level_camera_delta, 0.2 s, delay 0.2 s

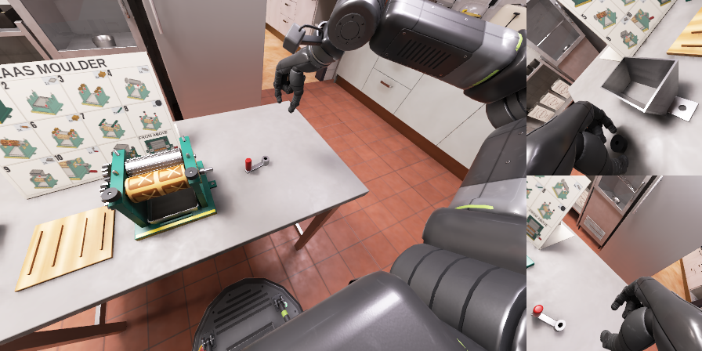R 75 252 430, 0 100 -1, -55 1 84, 21, tips 15 22 124, 15 72 125, 6 44 74, -10 40 66, -21 39 59. L -716 444 33, 0 100 0, 6 0 -100, 22, tips 15 -21 124, 15 -74 125, 6 -44 73, -10 -40 66, -21 -39 60. Base. Camera 1264, 5 80 60, 100 -6 0

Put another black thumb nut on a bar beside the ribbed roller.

R500500500500500500499t500500501i500500500m500500500r500500500l500500500 L500502500500500500501t500502501i500501500m500500501r500500501l500501500
